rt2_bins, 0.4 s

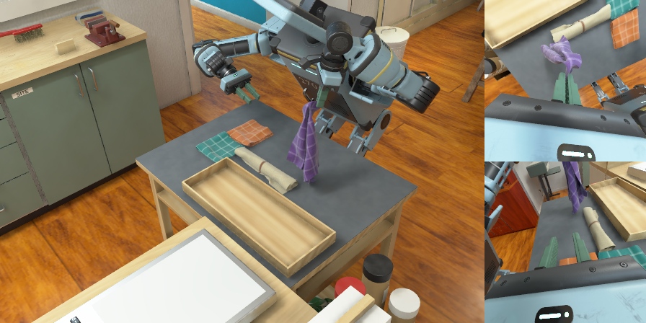R 450 -14 1010, 0 94 -34, 100 -1 -1, 30. L 476 325 1147, 11 -17 -98, -62 -78 6, 3. Base. Camera 1408 1125 1890, -48 -62 -62, -76 65 -6

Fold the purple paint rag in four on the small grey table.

0 128 128 128 128 128 128 186 126 112 152 123 120 96 244 128 128 128
